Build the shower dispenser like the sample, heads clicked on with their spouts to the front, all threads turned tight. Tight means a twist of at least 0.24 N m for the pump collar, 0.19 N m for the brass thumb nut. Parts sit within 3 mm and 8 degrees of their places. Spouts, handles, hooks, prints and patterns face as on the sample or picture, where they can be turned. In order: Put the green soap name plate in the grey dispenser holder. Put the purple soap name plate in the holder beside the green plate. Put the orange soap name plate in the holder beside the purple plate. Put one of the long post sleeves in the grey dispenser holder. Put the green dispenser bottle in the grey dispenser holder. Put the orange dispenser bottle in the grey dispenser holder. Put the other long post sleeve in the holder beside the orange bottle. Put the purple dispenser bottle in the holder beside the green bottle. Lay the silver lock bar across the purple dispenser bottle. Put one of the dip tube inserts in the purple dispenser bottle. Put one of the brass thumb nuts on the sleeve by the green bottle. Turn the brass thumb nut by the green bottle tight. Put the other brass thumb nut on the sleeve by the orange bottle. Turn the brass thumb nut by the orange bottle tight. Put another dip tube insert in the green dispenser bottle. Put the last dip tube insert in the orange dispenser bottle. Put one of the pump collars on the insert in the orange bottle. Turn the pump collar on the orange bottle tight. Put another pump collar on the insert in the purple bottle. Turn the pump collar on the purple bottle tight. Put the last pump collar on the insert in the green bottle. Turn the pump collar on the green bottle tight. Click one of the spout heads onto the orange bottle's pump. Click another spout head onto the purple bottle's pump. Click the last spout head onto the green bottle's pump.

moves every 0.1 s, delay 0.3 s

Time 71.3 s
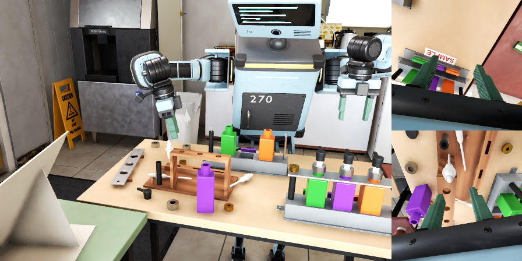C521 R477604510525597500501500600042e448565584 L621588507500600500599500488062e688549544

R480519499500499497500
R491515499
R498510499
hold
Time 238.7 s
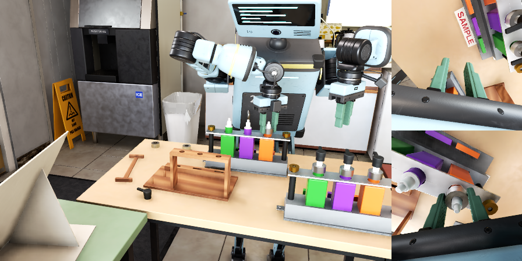C521 R562610539499600500593501536035e490538554 L607588494500600501420501440027e668532542

R500501500499520500500e502494502
R500501500499541500500
R500501499500549500500e504486505
R500501499500550499500
R500501499500550500500
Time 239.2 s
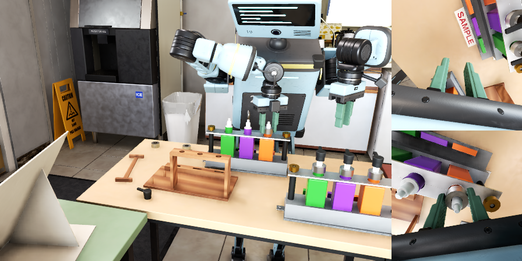C521 R562610539499600499600501507035e490536555 L607588494500600501420501440027e668532542

R500501500500550500500e506487505
R500501500499550500500
R500501500499550500500
R500501499500550500500e508485506
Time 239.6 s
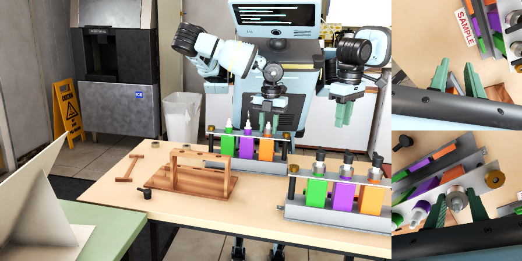C521 R562610539499600500578500438035e493530557 L607588494500600501420501440027e668532542

R500501499500547500500
R500501500500529500500
R500501500499511500500
hold
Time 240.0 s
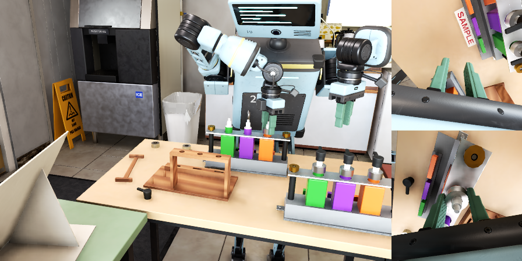C521 R562610539499600500517500401035e496524560 L607588494500600501420501440027e668532542

hold
R500501499500499500513
hold
hold
